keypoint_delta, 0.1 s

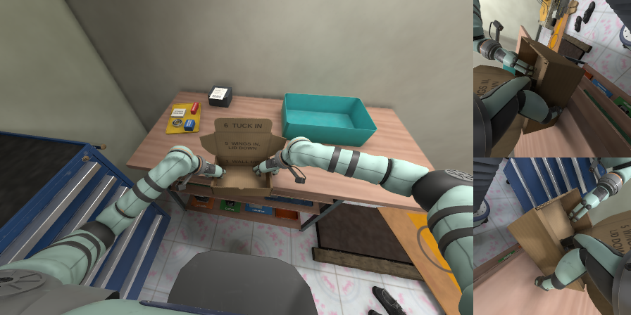R 113 551 340, 11 96 25, -99 10 5, 48, tips 13 8 104, 18 66 105, 4 71 105. L -92 548 337, -6 91 41, -100 -9 3, 4, tips 14 -32 102, 21 -48 104, 4 -49 103. Base. Head 6 46. Camera 1370, -1 79 61, 100 1 0

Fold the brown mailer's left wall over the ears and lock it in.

R499510501513497499499502500t500501500i501515500m500500500 L500502501504500499495499500t503470483i495520490m500509497 B500500500
